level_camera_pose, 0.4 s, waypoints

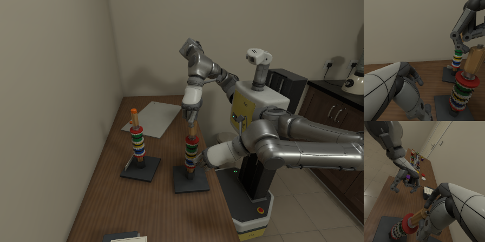R 52 386 615, -1 100 1, -31 1 -95, 17, tips 16 28 122, 18 74 123, 7 49 67, -12 47 60. L 97 479 499, -19 87 46, 92 0 38, 32, tips 14 -17 123, 16 -84 124, 7 -47 80, -11 -43 71. Base. Camera 710, 1 52 85, 100 -2 0
R513597404499600501469501405017t500500500i500500500m500500500r500500500 L524620375481587546592500538032t500500500i500500500m500500500r500500500 B500500500

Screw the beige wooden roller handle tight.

R513597403500600500555501417016i500499500m500499513r501497511 L525620375481587546592500538031t500501500i500500499
